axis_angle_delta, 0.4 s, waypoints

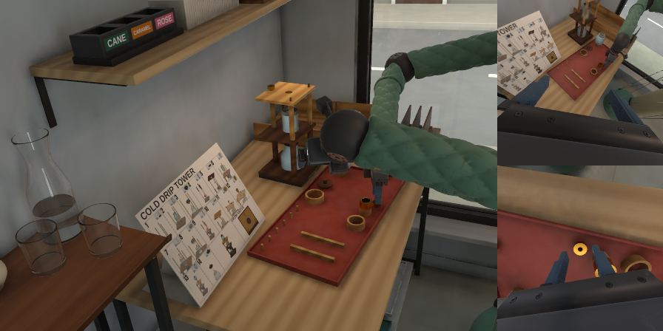R 635 30 49, 0 0 -100, -9 100 0, 45. L 760 486 431, 17 -75 -64, -97 -22 0, 110. Camera 710 1385 927, 21 -85 -49, -98 -20 -9

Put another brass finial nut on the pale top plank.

right position: -0.1 0.0 -2.4; rotation: 0.64 -0.77 0.07 0.4
left position: 0.0 0.0 0.0
